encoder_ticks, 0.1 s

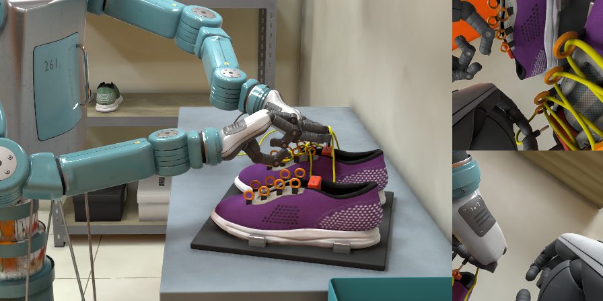R joints 35 30 -41 94 -52 -16 98, 646 -122 150, 77 39 -51, 52 8 85, 6, tips 17 32 107, 18 62 108, 7 43 74. L joints 81 8 -97 73 -8 -50 17, 697 -10 147, 89 36 -29, -38 93 0, 0, tips 18 -36 106, 19 -53 108, 7 -45 63. Torso joints 285. Base. Camera 839 -1374 555, -23 92 -31, 97 25 1
2449,2388,1582,3115,1456,1867,3167,6,17,32,107,18,62,108,7,43,74,2968,2141,948,2876,1956,1482,2242,0,18,-36,106,19,-53,108,7,-45,63,285,0,0,2048

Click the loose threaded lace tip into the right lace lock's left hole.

2449,2388,1582,3115,1456,1867,3167,6,18,32,107,18,62,108,7,43,75,2961,2138,948,2867,1949,1486,2246,0,18,-41,104,20,-48,105,7,-45,63,285,0,0,2048
